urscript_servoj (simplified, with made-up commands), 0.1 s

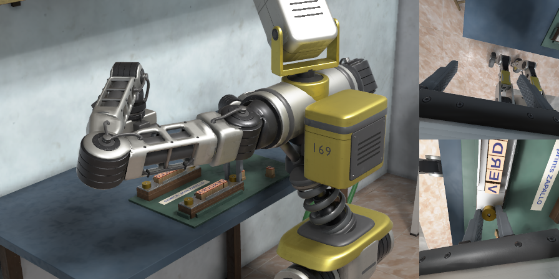R joints 63 43 -81 109 -112 87 -45, 395 -159 56, 0 0 -100, 94 34 0, 24. L joints 109 81 -87 134 -73 103 -125, 287 295 272, 0 0 -100, 0 -100 0, 110. Torso joints 415. Base. Camera -811 1214 895, 64 -68 -37, -74 -68 -3
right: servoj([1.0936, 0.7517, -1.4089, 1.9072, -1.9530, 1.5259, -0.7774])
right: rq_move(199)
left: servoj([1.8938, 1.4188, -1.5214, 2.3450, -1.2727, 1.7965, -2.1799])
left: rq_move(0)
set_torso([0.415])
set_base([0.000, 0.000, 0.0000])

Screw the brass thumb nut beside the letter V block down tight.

right: servoj([1.0493, 0.7484, -1.3570, 1.9145, -1.9839, 1.5582, -0.3139])
right: rq_move(255)
left: servoj([1.8942, 1.4188, -1.5211, 2.3458, -1.2724, 1.7967, -2.1791])
